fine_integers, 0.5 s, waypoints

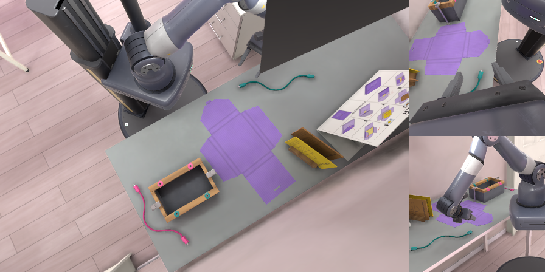R 398 154 121, -21 -71 -67, -96 29 0, 70. Camera 396 -321 1142, -7 16 -99, 94 35 -1
39838,15371,12087,14245,-19228,6377,7000

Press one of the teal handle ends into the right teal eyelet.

41846,14142,6994,9025,-21640,3883,7000
